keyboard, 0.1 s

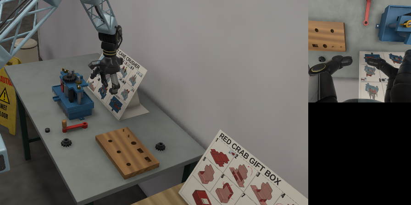R -139 767 1350, 0 100 0, -53 0 85, 37, tips 0 -31 158, 30 124 157, 0 29 160, -30 125 157. Base. Camera 973, 5 52 85, 100 -10 0

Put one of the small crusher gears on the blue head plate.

> d18 f9 s11
